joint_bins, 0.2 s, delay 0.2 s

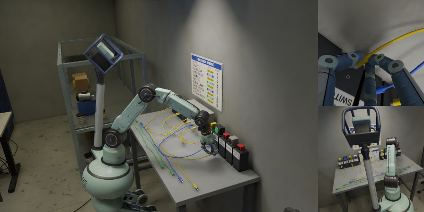R joints 44 25 87 21 49 -151, 445 -372 49, 25 -4 -97, -9 99 -6, 5, tips 0 -22 146, 3 0 146, -6 2 148. Torso joints 149. Base. Camera -449 -1506 937, 41 84 -37, 88 -46 -7

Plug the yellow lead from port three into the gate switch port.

125 130 120 122 133 136 42 128 128 128 128 128 128 128 128 128 128 128 128 128
